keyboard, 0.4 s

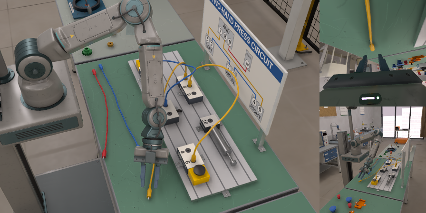R -33 1075 687, -7 72 -69, 100 1 -10, 33. Camera 1928, 0 72 70, 100 0 0

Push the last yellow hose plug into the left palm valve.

> f2 s3 q1
